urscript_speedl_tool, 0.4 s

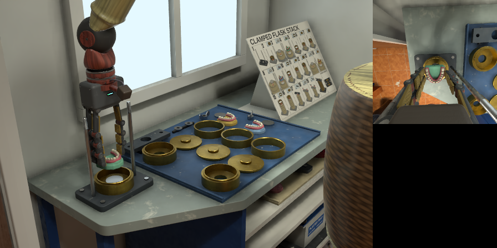R -196 459 946, 0 100 0, 66 0 75, 55. Base. Camera 568, -1 38 92, 100 3 0

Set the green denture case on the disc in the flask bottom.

speedl(in_tool([-0.002, 0.001, 0.035, 0.00, 0.00, 0.00]), a=5)
rq_move(166)
set_base([0.000, 0.000, 0.000])
